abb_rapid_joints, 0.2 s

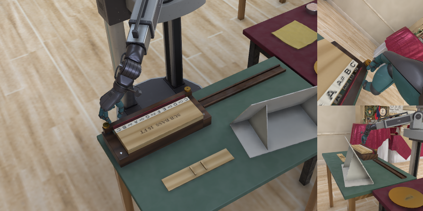R joints 42 75 75 -34 -54 63, 463 -469 105, -1 0 -100, 0 -100 0, 33, tips 15 22 122, 23 69 122, 6 73 123, -9 31 78, -18 32 70. Torso joints 696. Base. Camera 1606 -793 1334, -64 30 -71, 48 87 -7
MoveAbsJ [41.8,75.3,74.8,-34.0,-54.0,63.0], vmax, fine, tool0;
g_MoveTo 33.3;
Set_thumb [15.3,22.5,121.5];
Set_index [22.9,68.8,122.2];
Set_middle [6.1,72.7,122.7];
Set_ring [-8.5,31.4,78.3];
Set_little [-17.7,31.9,69.7];
Set_torso [696.0];
Set_base [0.0,0.0,0.0];

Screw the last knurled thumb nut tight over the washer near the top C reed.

MoveAbsJ [41.3,75.4,78.0,-34.0,-54.3,63.3], vmax, fine, tool0;
g_MoveTo 36.8;
Set_thumb [15.4,23.2,121.6];
Set_index [23.9,74.6,123.3];
Set_middle [6.0,72.9,122.8];
Set_ring [-8.5,31.0,77.8];
Set_little [-17.5,32.1,70.3];
Set_base [0.0,-0.1,0.0];
